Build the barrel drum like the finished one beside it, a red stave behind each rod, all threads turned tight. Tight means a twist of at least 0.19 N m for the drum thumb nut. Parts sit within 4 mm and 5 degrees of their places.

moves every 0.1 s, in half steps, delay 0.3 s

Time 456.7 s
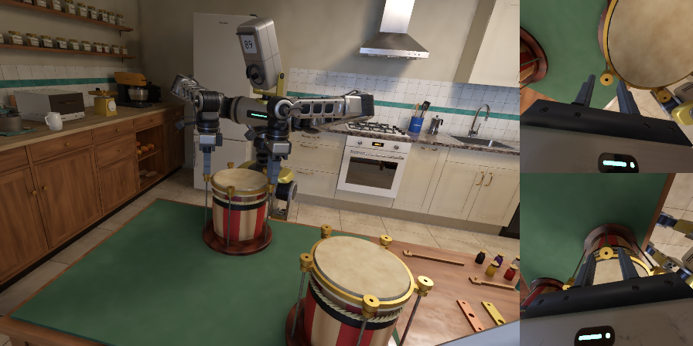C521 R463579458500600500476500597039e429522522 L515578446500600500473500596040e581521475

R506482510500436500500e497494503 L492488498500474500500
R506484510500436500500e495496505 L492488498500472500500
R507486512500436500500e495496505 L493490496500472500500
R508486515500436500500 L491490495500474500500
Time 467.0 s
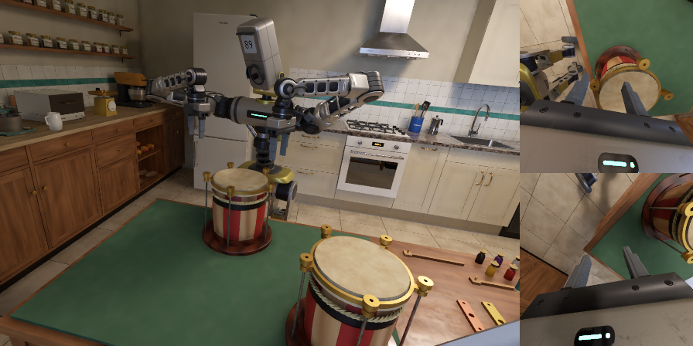C521 R438566516501600500570499429058e387533566 L523566472500600499444499417058e596508489

L504500501
hold
hold
hold
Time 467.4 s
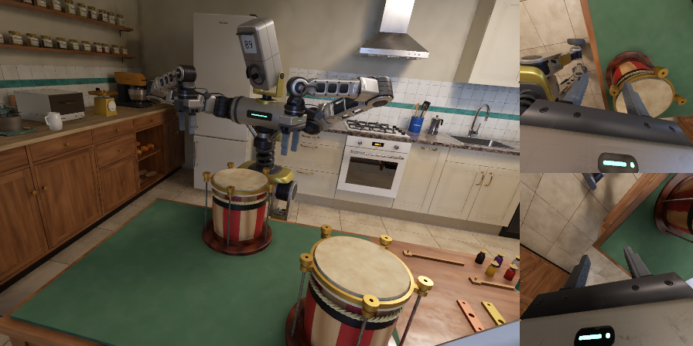C521 R431565521500600499571500429061e386534572 L530565478500600500444500417061e601510492

hold
L500500500
hold
hold
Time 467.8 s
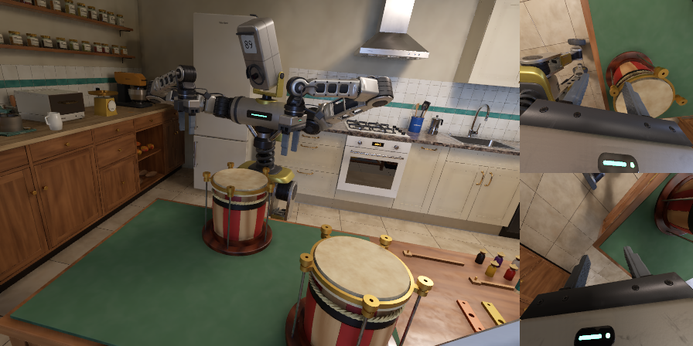C521 R431565521500600500571500429061e386534572 L530566478500600500444500417061e601510492

hold
hold
hold
hold
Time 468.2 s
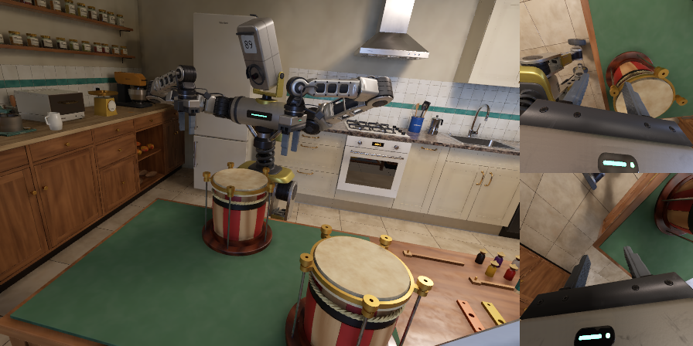C521 R431565521500600500571500429061e386534572 L530566478500600500444500417061e601510492

hold
hold
hold
hold
